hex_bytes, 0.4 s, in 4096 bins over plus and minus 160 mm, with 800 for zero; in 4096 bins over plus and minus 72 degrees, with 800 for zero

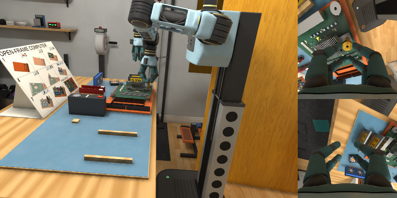R -61 228 1355, 0 100 -1, 31 -1 -95, 30, tips 19 -23 131, 19 23 131, -19 23 131, -19 -23 131. L 10 296 1077, -4 100 -7, 87 0 -50, 18, tips 19 17 130, 19 -17 131, -19 -7 128, -19 7 127. Base. Camera 396, 2 35 94, 100 -6 0

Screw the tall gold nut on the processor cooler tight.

800800800800800800BA580080080080080080080080080080080080085C7457F7880801DA0F83800800800800800800800800800800800800800800800
